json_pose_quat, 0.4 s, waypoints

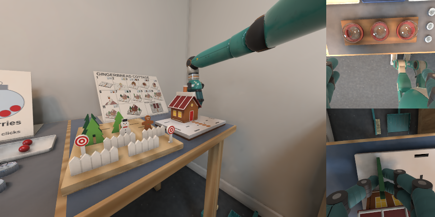R 563 -532 70, -9 -1 -100, -99 -5 9, 3, tips 0 -10 145, 12 10 147, -12 10 146. L 355 323 296, 0 0 -100, 0 -100 0, 126, tips 0 75 145, 12 -74 147, -12 -74 147. Base. Head -34 10. Camera 167 -52 168, 81 -55 -18, -56 -83 0
{"right": {"position": [0.563, -0.532, 0.070], "rotation": [0.033, 0.725, -0.687, -0.028], "gripper": 0.003, "thumb": [0.000, -0.010, 0.145], "index": [0.012, 0.010, 0.147], "middle": [-0.012, 0.010, 0.146]}, "left": {"position": [0.355, 0.323, 0.296], "rotation": [0.000, 1.000, 0.000, 0.000], "gripper": 0.126, "thumb": [0.000, 0.075, 0.145], "index": [0.012, -0.074, 0.147], "middle": [-0.012, -0.074, 0.147]}, "base": [0.000, 0.000, 0.000], "head": [-0.598, 0.177]}

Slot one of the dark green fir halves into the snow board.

{"right": {"position": [0.563, -0.532, 0.068], "gripper": 0.016, "thumb": [0.000, -0.017, 0.145], "index": [0.012, 0.016, 0.147], "middle": [-0.012, 0.016, 0.146]}, "head": [-0.600, 0.179]}
